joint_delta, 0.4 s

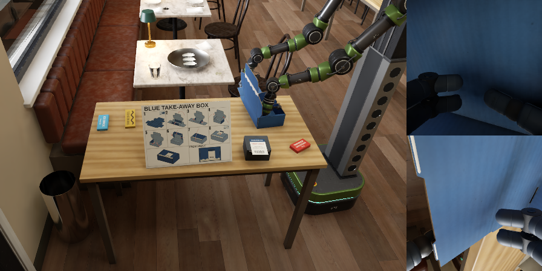R joints 10 15 57 -5 -51 -97, 592 -234 12, 28 54 -79, -19 84 51, 42, tips 0 -30 129, 12 29 131, -12 29 131. L joints -18 26 43 -17 -63 -75, 577 25 9, 3 -45 -89, 24 87 -43, 20, tips 0 18 127, 12 -19 131, -12 -19 130. Torso joints 779. Base. Camera 1266 1472 1173, -18 -74 -65, -98 21 3

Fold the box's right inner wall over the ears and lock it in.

R454456687459353549480t500511495i500492497m500491497 L503513455505532501526t500526510i500500499m500499500 T499 B500500500
